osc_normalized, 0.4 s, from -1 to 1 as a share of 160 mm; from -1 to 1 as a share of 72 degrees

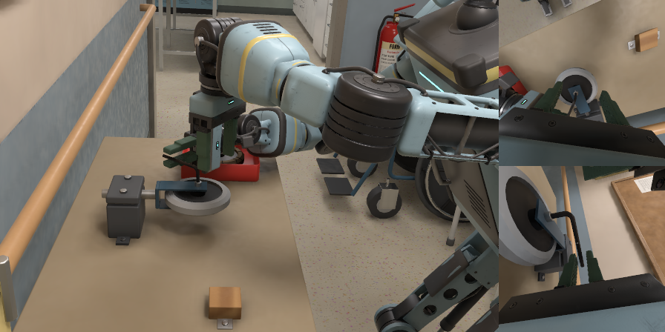R 658 -3 128, 68 73 0, -1 1 100, 18. L 571 80 169, 1 0 -100, 55 83 1, 70. Base. Camera 588 984 580, -8 -90 -43, -100 6 6

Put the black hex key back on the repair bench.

[-0.002, 0.003, 0.001, 0.000, 0.000, 0.000, 1.00, 0.000, 0.000, 0.000, 0.000, 0.000, 0.000, -0.27, 0.000, 0.000, 0.000]
